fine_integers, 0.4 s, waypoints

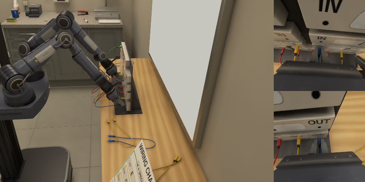R 645 -61 60, 60 0 -80, 1 -100 0, 11. L 653 135 136, 62 -1 -78, -1 -100 0, 10. Base. Camera 515 -1385 950, 14 85 -51, 99 -14 4
64467,-6060,6016,-29801,-133,-9943,1072,65316,13455,13608,29636,-162,10338,1033,0,0,0

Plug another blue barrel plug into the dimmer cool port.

65881,-6063,6216,-29817,4,-9936,0,65513,13427,13808,29539,-148,10688,0,-1,31,-4
